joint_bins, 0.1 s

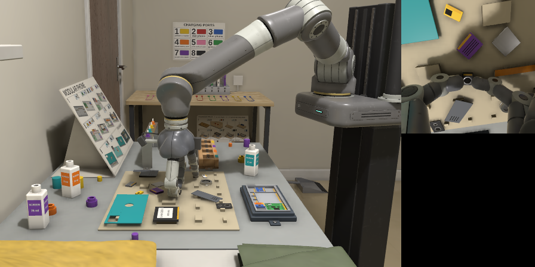R joints -47 65 -45 76 25 70 92, 673 223 13, -3 -5 -100, -43 -90 5, 11, tips 0 -19 158, 30 119 161, 0 15 160, -30 119 162. Torso joints 728. Camera 913 1213 407, -29 -93 -23, -96 29 2

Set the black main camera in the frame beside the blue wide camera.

128 127 127 128 127 129 128 15 128 128 128 128 128 128 128 128 128 128 127 129 128
